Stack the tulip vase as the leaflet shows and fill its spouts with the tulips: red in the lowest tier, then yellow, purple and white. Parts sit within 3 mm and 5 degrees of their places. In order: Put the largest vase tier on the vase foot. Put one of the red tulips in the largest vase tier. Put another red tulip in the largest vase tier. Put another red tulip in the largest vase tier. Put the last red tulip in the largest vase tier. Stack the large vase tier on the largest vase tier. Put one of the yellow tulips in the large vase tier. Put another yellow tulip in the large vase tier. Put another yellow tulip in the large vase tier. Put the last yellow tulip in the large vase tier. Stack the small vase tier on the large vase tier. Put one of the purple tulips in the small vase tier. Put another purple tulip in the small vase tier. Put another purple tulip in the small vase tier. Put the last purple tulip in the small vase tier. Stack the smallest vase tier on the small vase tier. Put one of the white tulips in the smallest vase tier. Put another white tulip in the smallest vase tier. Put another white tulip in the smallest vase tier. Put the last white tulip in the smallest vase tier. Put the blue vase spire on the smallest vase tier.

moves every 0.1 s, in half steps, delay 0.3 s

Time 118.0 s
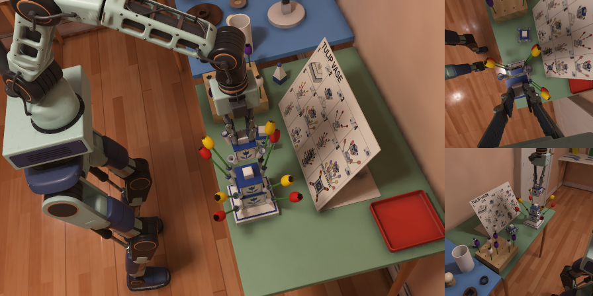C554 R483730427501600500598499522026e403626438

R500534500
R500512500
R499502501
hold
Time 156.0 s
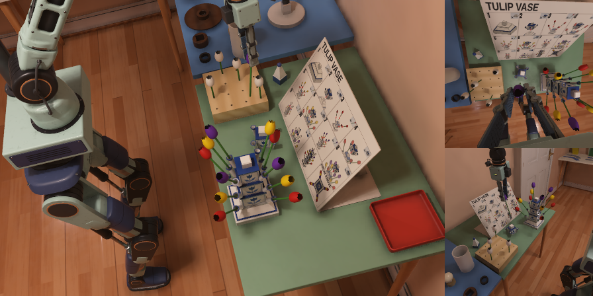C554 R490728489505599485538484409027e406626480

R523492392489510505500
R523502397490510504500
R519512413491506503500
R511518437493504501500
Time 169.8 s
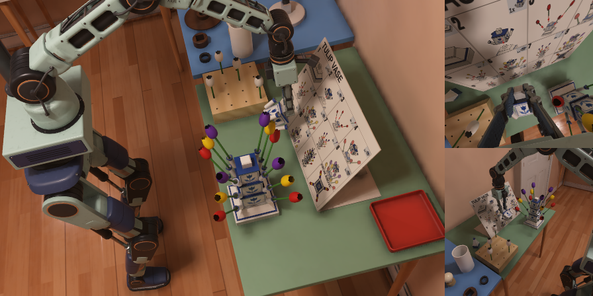C554 R513763481513598485503484401025e428650485

R486422491485524478500
R483422486485526478500
R482426481486526480500
R482426476485526478500
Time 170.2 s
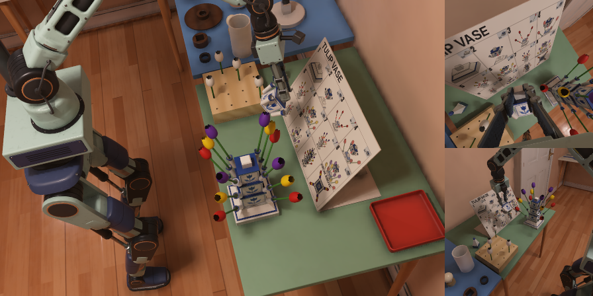C554 R510746480525593472482476405025e415639494

R481428471486526477500
R478432468486526477500
R478436463485526478500
R477438459485526478500
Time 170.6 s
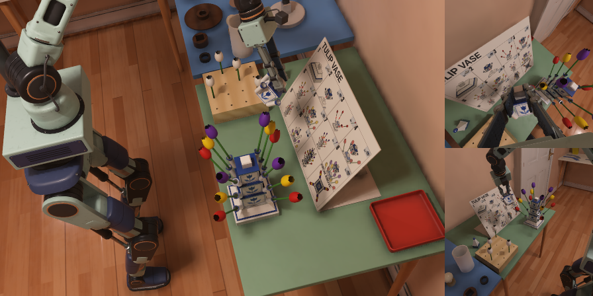C554 R506732476533585459462472412025e403632500

R475444454485526478500
R471450450485524478500
R470458446485524478500e468506536
R467466440485526478500
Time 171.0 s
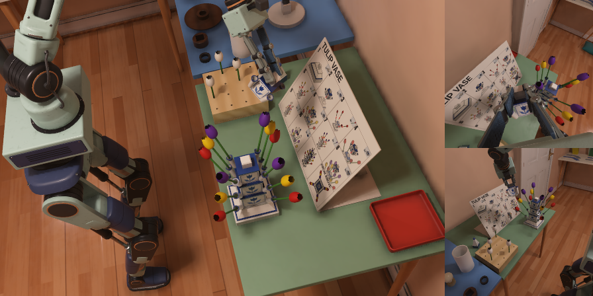C554 R501717466537573443439473426025e394630506

R466482439485526478500
R464496434485526478500
R463512433486526477500
R464526434486526477500
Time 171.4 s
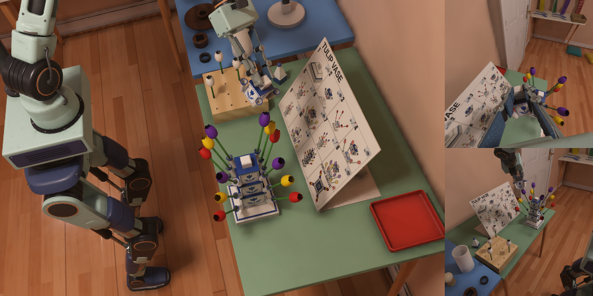C554 R494710454537560429423477441025e388632513

R469540441486526477500
R473550449485526478500
R478558457485526478500
R481564463488524479500
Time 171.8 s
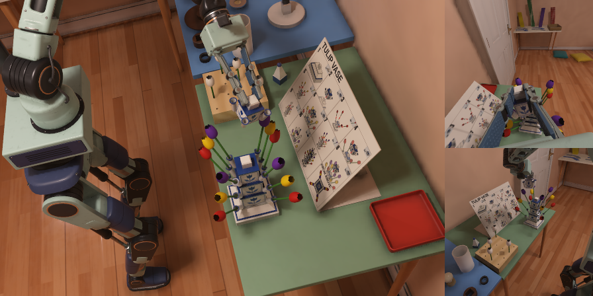C554 R487714441532548418411486457025e390644525

R485560470492518483500
R488550479495512489500
R492532489497506494500
R497514497499502499500
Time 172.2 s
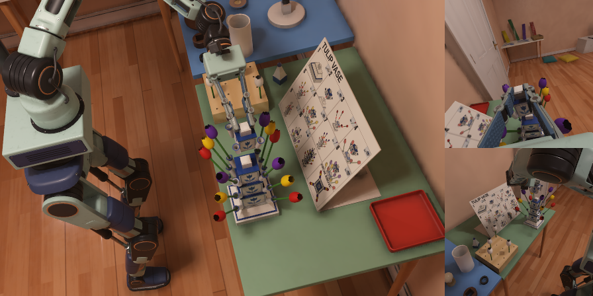C554 R482728432522534409403498476025e398665534

hold
hold
hold
hold
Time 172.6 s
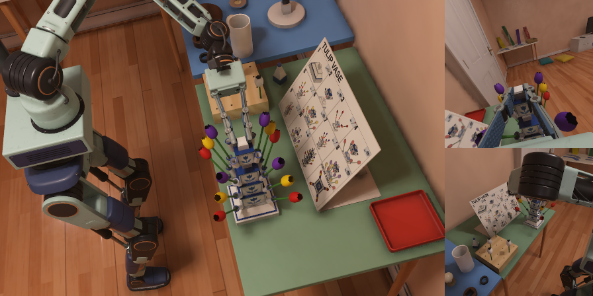C554 R481732430520532408402501479025e399670535

hold
R500502500
R500506503499498501500
R503508506
R503510506
R500510503
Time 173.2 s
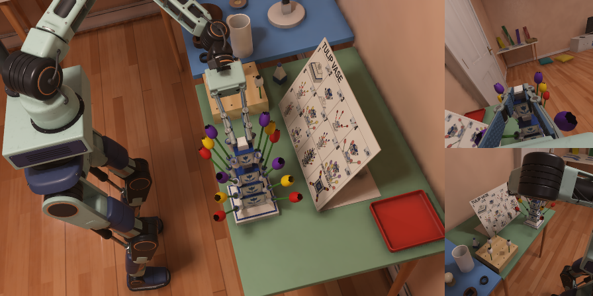C554 R481733430520532408402500478025e399670535

R500510500
R500510500
R500512500
R500512500
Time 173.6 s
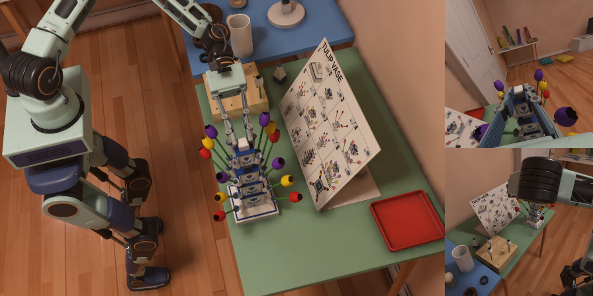C554 R481736431521532408402500478025e400672536

R500510500
R500510500
R499512501
R499512501
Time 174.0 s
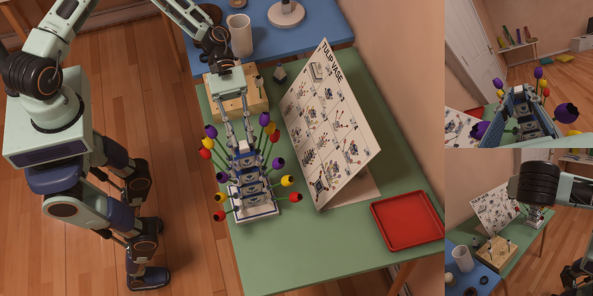C554 R481738431521532408402500478025e400674536

R500510500
R500508500
R500504500
R500502500
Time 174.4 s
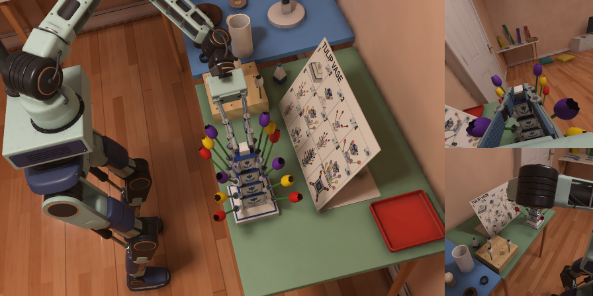C554 R481741431521532408402500478025e401676536

hold
hold
R499500499500500500516
hold
R500500500
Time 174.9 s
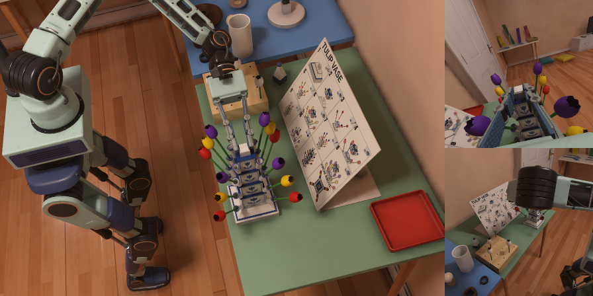C554 R481741431521532408402500478025e401676537

hold
R499498504
R497494517
R492484535501498501500
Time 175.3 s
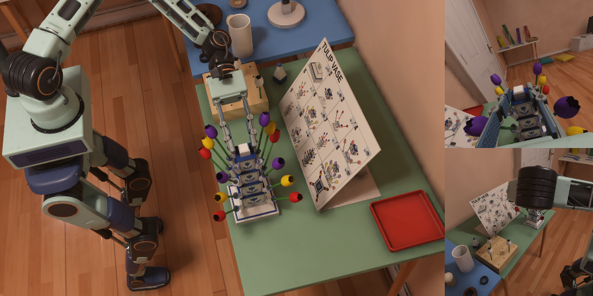C554 R481741431521532408402500478042e401676537

R489470558511496506500
R486458572521494510500
R490458576528492512500e460378461
R497470575532490513497
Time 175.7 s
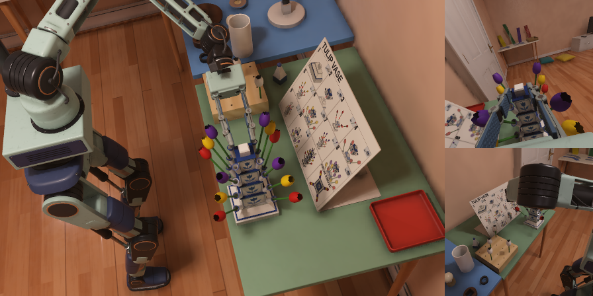C554 R479736441522538410403498476042e396670537

R504486579536490515507
R510500585536490515500
R514512587534490515500
R518524585534490515500
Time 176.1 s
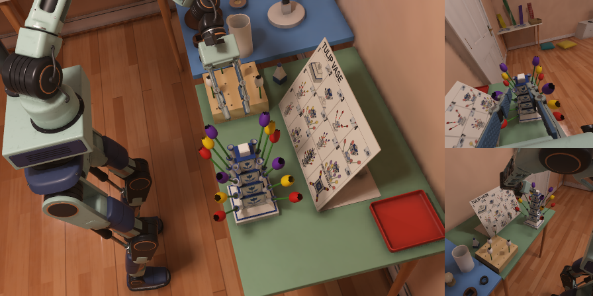C554 R479731457523560424405496468039e389646527

R521534588534490515500
R522540590534490515500
R521544588534490515500
R522548587536490515500
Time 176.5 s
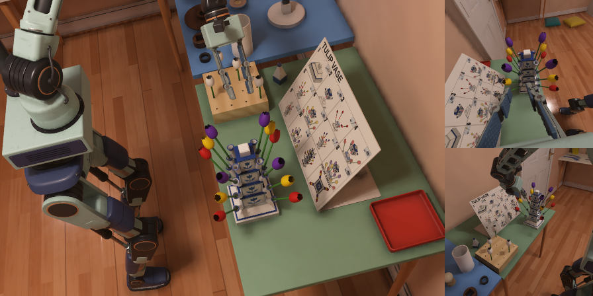C554 R483736476521579442409495460039e391637518

R521550582535490513500
R521552580535490513500
R518552574536490515500
R516554565538490513500
